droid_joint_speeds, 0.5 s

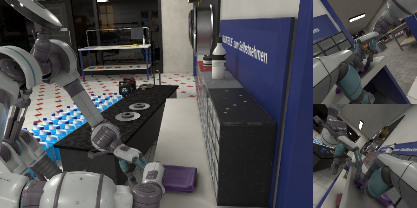R joints 62 63 -47 82 147 -69 -101, 671 -342 860, 13 60 -79, 3 79 61, 2, tips 22 42 154, 24 75 155, 9 54 93. L joints 51 6 -64 110 -19 -61 45, 603 -285 833, 46 -26 -85, -73 42 -53, 53, tips 21 -8 153, 21 -108 155, 9 -54 93. Torso joints 443. Camera 765 -1116 1422, -11 95 -31, 99 10 -5

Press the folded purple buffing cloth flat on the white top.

[0.00, -0.01, 0.00, -0.01, 0.00, 0.00, 0.00, 0.97, 0.000, -0.003, -0.001, 0.000, 0.000, 0.000, 0.000, 0.000, 0.000, -0.01, 0.00, 0.00, -0.02, -0.01, 0.02, 0.01, 0.55, 0.000, 0.000, 0.000, 0.000, 0.000, 0.000, 0.000, 0.000, 0.000, 0.000]
